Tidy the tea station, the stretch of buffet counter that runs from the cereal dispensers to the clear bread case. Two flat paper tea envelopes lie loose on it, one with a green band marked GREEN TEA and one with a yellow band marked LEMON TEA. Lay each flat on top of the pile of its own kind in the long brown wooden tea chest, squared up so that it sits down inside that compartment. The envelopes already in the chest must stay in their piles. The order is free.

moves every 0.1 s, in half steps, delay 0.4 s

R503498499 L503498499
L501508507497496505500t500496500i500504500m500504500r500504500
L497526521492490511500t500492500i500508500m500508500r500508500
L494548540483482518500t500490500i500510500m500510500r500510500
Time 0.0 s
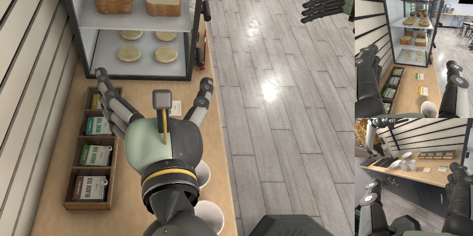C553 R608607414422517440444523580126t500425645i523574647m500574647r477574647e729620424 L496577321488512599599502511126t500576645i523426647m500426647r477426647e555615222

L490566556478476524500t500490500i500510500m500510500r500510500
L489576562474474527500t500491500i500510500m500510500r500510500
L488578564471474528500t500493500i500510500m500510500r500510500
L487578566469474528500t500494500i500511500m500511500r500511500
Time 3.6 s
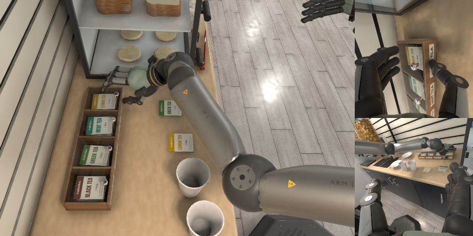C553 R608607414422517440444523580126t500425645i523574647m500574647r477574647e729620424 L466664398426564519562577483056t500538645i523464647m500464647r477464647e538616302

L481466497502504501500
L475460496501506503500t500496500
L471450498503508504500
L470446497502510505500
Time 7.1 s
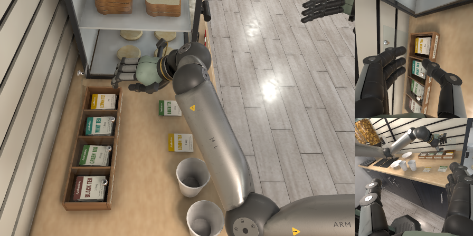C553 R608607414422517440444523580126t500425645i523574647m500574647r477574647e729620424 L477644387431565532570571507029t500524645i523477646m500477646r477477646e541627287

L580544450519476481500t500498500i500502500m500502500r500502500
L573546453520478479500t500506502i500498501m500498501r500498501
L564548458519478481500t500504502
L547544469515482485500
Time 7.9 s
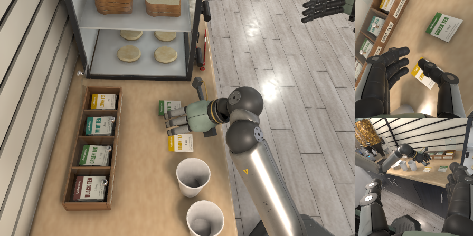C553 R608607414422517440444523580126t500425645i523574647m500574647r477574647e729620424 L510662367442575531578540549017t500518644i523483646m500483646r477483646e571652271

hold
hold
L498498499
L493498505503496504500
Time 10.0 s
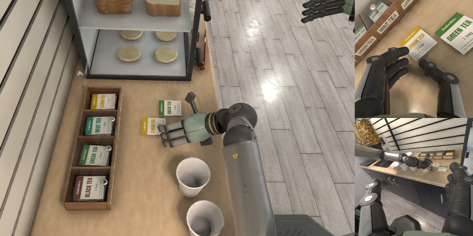C553 R608607414422517440444523580126t500425645i523574647m500574647r477574647e729620424 L504675370428564525560540569018t500518644i523482646m500482646r477482646e541627265

R501500498 L457510529494516485500
L475514516498510492500
L494514503
L500508496
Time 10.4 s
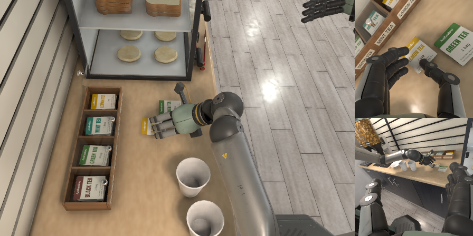C553 R608607414422517440444523580126t500425645i523574647m500574647r477574647e729620424 L498671375436572529570537561020t500520644i523482646m500482646r477482646e551638271

Lt500499500
Lt500496499i500502499m500502499r500502499
Lt500496499i500503499m500503499r500503499
hold
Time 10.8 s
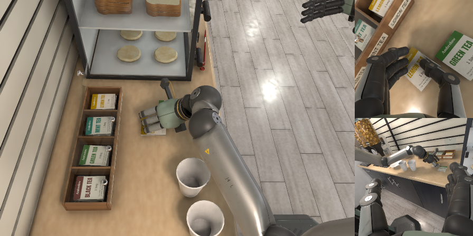C553 R608607414422517440444523580126t500425645i523574647m500574647r477574647e729620424 L492674379444577532577534554020t500520644i523482646m500482646r477482646e553640278

L507502492500500500500r500502500
L521500486500504500500
L536500481500508500500t500501501i500500501m500500501
L550500475500510500500t500502501i500499501m500499501r500502500
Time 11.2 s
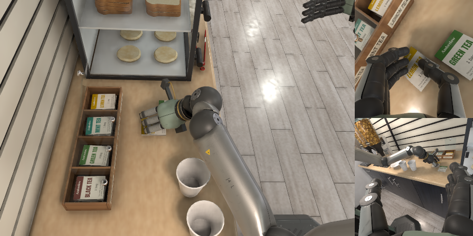C553 R608607414422517440444523580126t500425645i523574647m500574647r477574647e729620424 L492675379444576532577534554015t500516643i523484646m500484646r477483646e553640277

L557500472501512498500
L559500471501512498500
L560500474500512500500t500502501r500501500e524512468
L560500474500512500500e523510467
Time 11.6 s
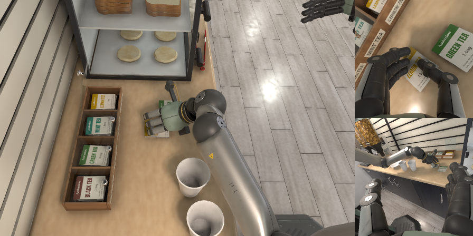C553 R608607414422517440444523580126t500425645i523574647m500574647r477574647e729620424 L495675378445576533578534552012t500515643i523485645m500485645r477482646e555642275

L558500473500514500500e526512469
L558500473500514500500e528512470
L558500473500512500500e528510470
L558500473500512500500e526508469
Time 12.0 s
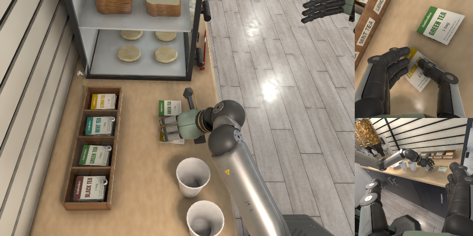C553 R608607414422517440444523580126t500425645i523574647m500574647r477574647e729620424 L506674373448576538583534545014t500516644i523484646m500484646r477483646e561646267

L558500473500514500500e524504468
L558500473500514500500e524502465
L552500476500512500500t500502501e520502472
L540500481500508500500e513500480
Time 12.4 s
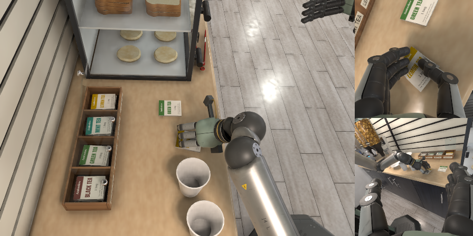C553 R608607414422517440444523580126t500425645i523574647m500574647r477574647e729620424 L520674367452576543587534536015t500517644i523484646m500484646r477483646e567648259

L527500488501506498500e507498488
L513502493e504498497
Le502500501
hold
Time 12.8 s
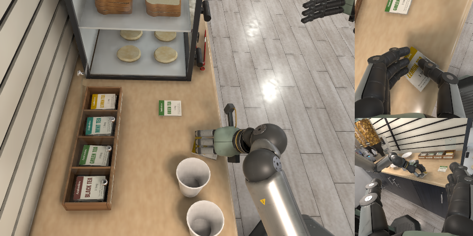C553 R608607414422517440444523580126t500425645i523574647m500574647r477574647e729620424 L532674361456576548590534527015t500517644i523484646m500484646r477483646e572649252

hold
L513500498
L526500498498502499500
L530500498
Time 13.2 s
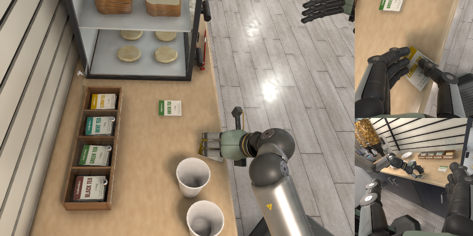C553 R608607414422517440444523580126t500425645i523574647m500574647r477574647e729620424 L536674360458576549591534525015t500517644i523484646m500484646r477483646e573649249

L528498499500502500500
L516488500
L505478498499502502500e531522535
L505476496494508511500t500502500i500498500m500498500r500499500e518514530
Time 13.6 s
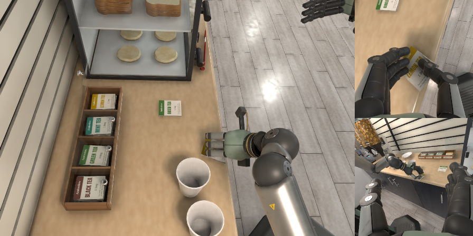C553 R608607414422517440444523580126t500425645i523574647m500574647r477574647e729620424 L539674360459577549591534524015t500517644i523484646m500484646r477483646e574650250

L509478491488516518500t500505500i500495500m500495500r500496500e493500512
L516482488485520524500t500506500i500494500m500494500r500494500e469486494
L520486488485520524500t500505500i500495500m500495500e444470481
L522494489485522524500e419452477
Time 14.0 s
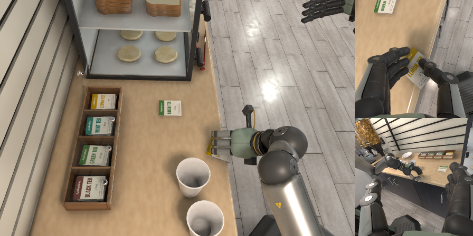C553 R608607414422517440444523580126t500425645i523574647m500574647r477574647e729620424 L542672360459577549591534523016t500518645i523484646m500484646r477483646e578652253

L525498488485522524500e402434483
L525504488484522525500r500499500
L524508490485522524500
L522514489483522523500
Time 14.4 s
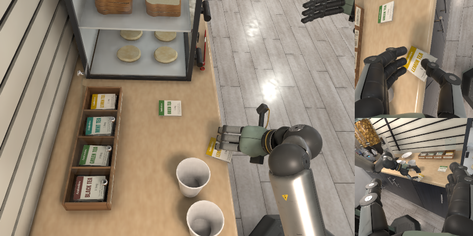C553 R608607414422517440444523580126t500425645i523574647m500574647r477574647e729620424 L546668358452574548585552504027t500523645i523478646m500478646r477478646e572649252

L524518490483522523500
L520520493482522524500e460468549
L512520495482522524500e464468549
L506520497487518520500e470470547
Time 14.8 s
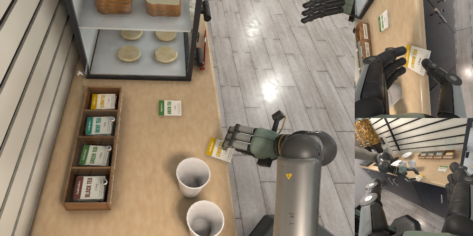C553 R608607414422517440444523580126t500425645i523574647m500574647r477574647e729620424 L551669356446570548573567484029t500524645i523477646m500477646r477477646e550633252

L503516499490514515500e474474538
L501508498493508508500e487484520
hold
hold
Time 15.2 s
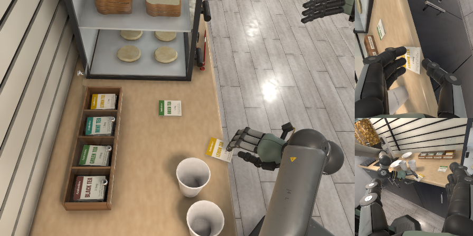C553 R608607414422517440444523580126t500425645i523574647m500574647r477574647e729620424 L554673355442565548555575465029t500524645i523477646m500477646r477477646e541626262

hold
L498510499500498500500e491488516
L493520501500496500500e481474531
L484516509e474462538
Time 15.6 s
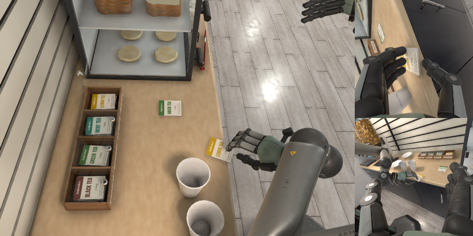C553 R608607414422517440444523580126t500425645i523574647m500574647r477574647e729620424 L554675355441564549550577459029t500524645i523477646m500477646r477477646e537622267

L476506514t500498500i500501500m500501500r500501500e474456538
L479500514t500495500i500504500m500504500r500505500e479462530
L489498508e487474516
L495496502t500498499i500501500m500501500r500501500e493486508
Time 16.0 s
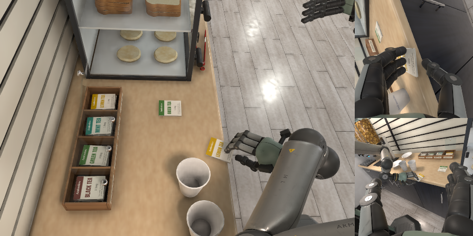C553 R608607414422517440444523580126t500425645i523574647m500574647r477574647e729620424 L553678355440564548550577460029t500524645i523477646m500477646r477477646e535619270

Lt500494498i500503499m500503499r500502499e498494504
Lt500501500i500499500m500499500r500499500
Lt500498500i500501500m500501500r500502500
Lt500501501i500500501m500500501r500500501
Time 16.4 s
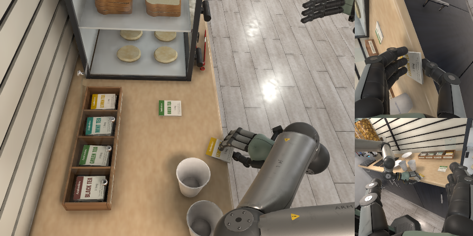C553 R608607414422517440444523580126t500425645i523574647m500574647r477574647e729620424 L549678358440564547550577460022t500521645i523480646m500480646r477481646e531612276

Lt500497501i500504501m500504501r500504501
Lr500505500
L501498498t500496501i500505500m500505500r500506500
Lt500495500i500506500m500506500r500506500
